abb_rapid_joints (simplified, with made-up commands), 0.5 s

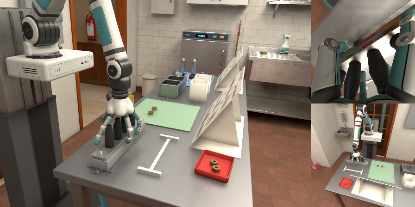R joints 12 35 124 -1 20 -11, 467 -88 913, 1 -1 -100, 100 0 1, 96, tips 0 -50 146, 110 -36 132, 36 48 146, -34 46 146, -110 -36 131. Torso joints 798. Base. Camera 837 -796 1348, -29 89 -36, 94 33 4
MoveAbsJ [12.0,35.2,124.4,-1.1,19.9,-11.2], v10, fine, tool0;
g_MoveTo 95.8;
Set_thumb [0.0,-50.1,146.2];
Set_index [109.7,-35.8,131.6];
Set_middle [35.7,48.1,146.2];
Set_ring [-34.4,46.4,146.3];
Set_little [-110.3,-36.2,131.3];
Set_torso [797.8];
Set_base [0.0,0.0,0.0];

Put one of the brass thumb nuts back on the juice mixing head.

MoveAbsJ [11.3,23.1,126.6,-0.8,29.7,-10.8], v200, fine, tool0;
g_MoveTo 86.1;
Set_thumb [0.0,-50.5,146.2];
Set_index [112.7,-36.8,129.6];
Set_middle [30.5,41.3,146.2];
Set_ring [-30.0,40.8,146.3];
Set_little [-111.6,-36.5,129.7];
Set_base [-0.1,0.0,0.0];
